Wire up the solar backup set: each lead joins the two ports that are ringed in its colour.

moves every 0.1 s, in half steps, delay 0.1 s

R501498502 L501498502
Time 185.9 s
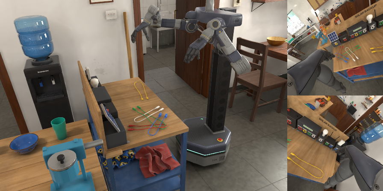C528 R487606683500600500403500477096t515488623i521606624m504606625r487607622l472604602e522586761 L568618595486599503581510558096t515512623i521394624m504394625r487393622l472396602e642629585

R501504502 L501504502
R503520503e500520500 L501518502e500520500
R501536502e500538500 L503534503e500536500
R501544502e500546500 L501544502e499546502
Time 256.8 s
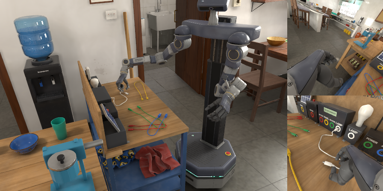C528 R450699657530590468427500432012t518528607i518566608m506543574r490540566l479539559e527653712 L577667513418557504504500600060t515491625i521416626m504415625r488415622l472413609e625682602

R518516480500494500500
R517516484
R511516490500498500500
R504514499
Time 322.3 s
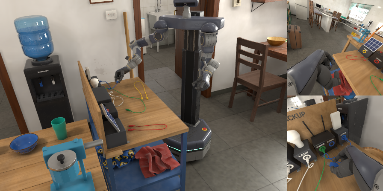C528 R435683672473570433410508544003t515534624i516560626m507545563r490543556l478542551e471641769 L572667589419557488485500599012t517472607i518433607m506457574r490460566l478460559e613683686

R463502515502556507500e518574422
R461504515502554507500e521564419
R462508511502550507500e523552421
R463510509502544507500e519538426
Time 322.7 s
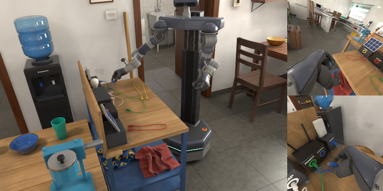C528 R425684676443569455440503580003t515535624i516560626m507545563r490543556l478542551e475658753 L572667589419557488485500599012t517472607i518433607m506457574r490460566l478460559e613683686

R462514504501536504500t502515495i503483494e511524435
R461520500501530504500t501510497i502488496m500500499e507514442
R466520497501518504500t501508498i502490497e508510454
R474520495499508502500t501509498i502489497e510510471
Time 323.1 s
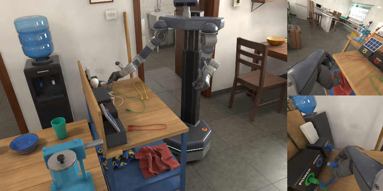C528 R416687677432568472463501593003t515535624i516560626m507545563r490543556l478542551e478664738 L572667589419557488485500599012t517472607i518433607m506457574r490460566l478460559e613683686

R486510496t501509498i501490497e506506485
R496500499i501491497m500500501e502502494
hold
hold
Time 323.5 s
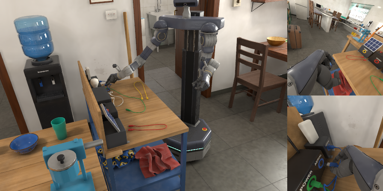C528 R411690677429567477469500595004t515533625i516560626m507545562r490543556l478542551e480666735 L572667589419557488485500599012t517472607i518433607m506457574r490460566l478460559e613683686

hold
hold
hold
R501500502
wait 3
R487496495500502500500
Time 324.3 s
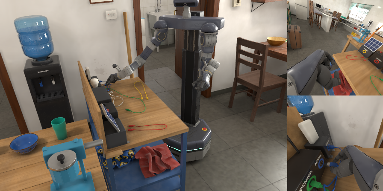C528 R411690677429567477469500595004t515534625i516560626m507545563r490543556l478542551e480666735 L572667589419557488485500599012t517472607i518433607m506457574r490460566l478460559e613683686

R476496490500504500500
R478496490
R484498492
R489496495
